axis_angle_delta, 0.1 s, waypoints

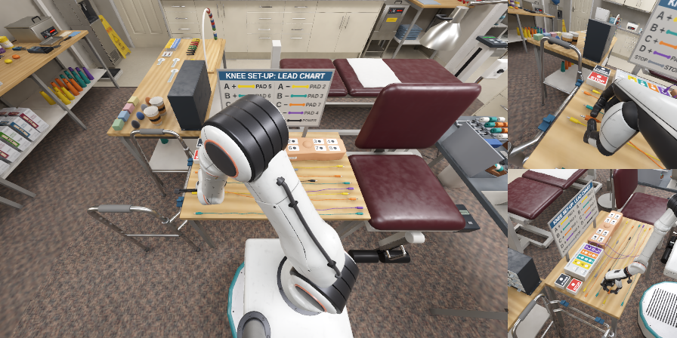R 453 420 71, 2 35 -94, 100 4 3, 0, tips 25 54 154, 26 79 156, 9 64 89, -15 61 79, -31 59 72. Base. Head 0 54. Camera 13 158 864, 58 0 -81, 0 -100 0

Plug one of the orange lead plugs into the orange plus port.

position: 2.1 -1.6 2.5; rotation: -0.93 -0.30 0.20 4.9; thumb: 0.2 1.9 -1.0; index: 0.3 -1.8 -1.0; middle: 0.0 -0.1 0.0; ring: 0.0 0.0 0.0; little: 0.1 0.0 0.0
base: 0.0 0.0 0.0
head: -0.6 -0.3
